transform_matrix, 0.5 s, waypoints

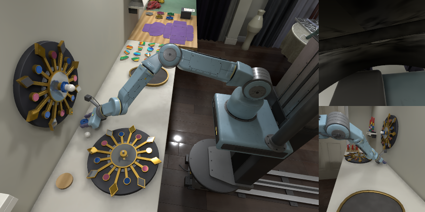R 832 162 819, 86 9 -50, -11 99 0, 50. Base. Camera 435 662 1514, 5 -68 -73, -99 -14 6
matrix: -0.497 -0.105 0.862 0.832 -0.057 0.994 0.089 0.162 -0.866 -0.005 -0.500 0.819; gripper: 0.050
base: 0.000 0.000 0.000

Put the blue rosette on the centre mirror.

matrix: -0.496 -0.106 0.862 0.833 -0.057 0.994 0.089 0.162 -0.866 -0.004 -0.499 0.814; gripper: 0.010
